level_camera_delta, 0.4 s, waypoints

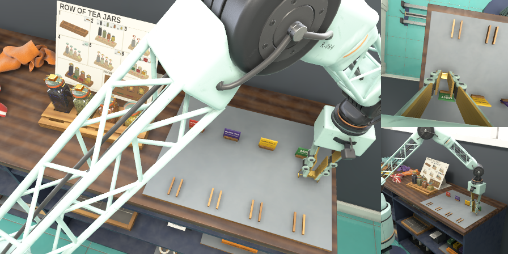R 410 775 452, 0 100 0, -96 0 28, 22. Base. Camera 1656, 3 78 62, 100 -4 0

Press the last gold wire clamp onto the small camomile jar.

R489477504500500500490 B500500500
